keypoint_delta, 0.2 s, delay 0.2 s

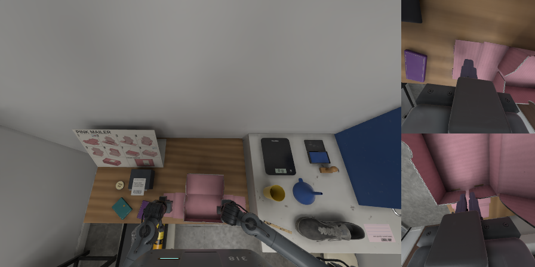R 124 882 -92, 0 100 0, 4 0 100, 10. L -187 901 -68, 4 99 10, 100 -3 -5, 0. Base. Head 0 69. Camera 1747, 0 93 36, 100 0 0

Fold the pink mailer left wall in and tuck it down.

R500507500500500504500500495 L578506492509497516509499517 B500500500 E500500
